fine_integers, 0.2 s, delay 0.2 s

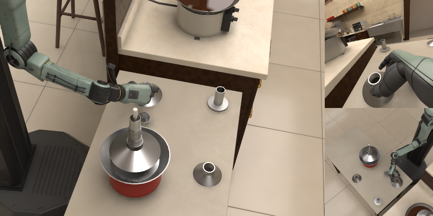R 517 60 67, 12 76 -64, 99 -16 0, 44, tips 19 14 149, 19 100 150, 8 53 89, -13 48 80. Camera 631 -1230 1464, -2 65 -76, 100 8 5
51715,5961,6710,-18561,-15727,-8670,4368,1918,1362,14865,1925,10019,15010,827,5263,8915,-1343,4840,7982

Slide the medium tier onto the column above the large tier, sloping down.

51957,7438,4951,-18588,-15720,-8691,3382,1919,2010,14864,1926,9198,15011,828,5209,8864,-1342,4840,7992
